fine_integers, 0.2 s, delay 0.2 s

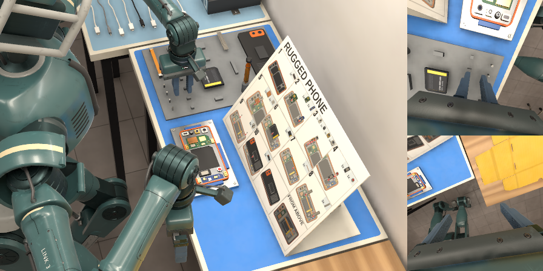R 300 -328 253, 0 0 -100, 0 -100 0, 110. L 378 201 48, 0 0 -100, -99 -15 0, 23. Base. Camera 233 -949 1360, 11 60 -79, 99 -14 2
30001,-32817,25330,-31403,3,3,11000,37812,20117,4849,23851,-20429,89,2350,0,0,0

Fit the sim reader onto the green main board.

30022,-32812,25331,-31412,4,2,11000,37205,30263,4770,23855,-20439,39,2350,1,0,0
